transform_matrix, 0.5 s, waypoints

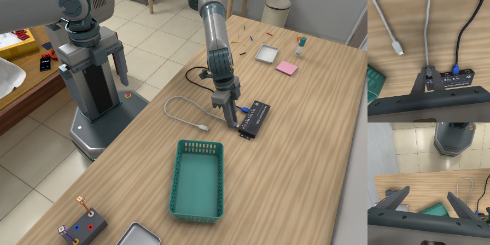R 617 -285 272, 0 0 -100, 0 100 0, 128. L 838 65 19, 30 6 -95, -20 98 0, 19. Camera 1123 -517 758, -43 47 -77, 74 67 0
right matrix: -1.000 0.001 -0.002 0.617 0.001 1.000 0.001 -0.285 0.002 0.001 -1.000 0.272; gripper: 0.128
left matrix: -0.932 -0.201 0.301 0.838 -0.191 0.980 0.064 0.065 -0.307 0.002 -0.952 0.019; gripper: 0.019

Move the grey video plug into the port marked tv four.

right matrix: -1.000 0.001 -0.001 0.616 0.001 1.000 0.000 -0.285 0.001 0.000 -1.000 0.272
left matrix: -0.931 -0.203 0.302 0.847 -0.193 0.979 0.064 0.066 -0.309 0.002 -0.951 0.019; gripper: 0.000
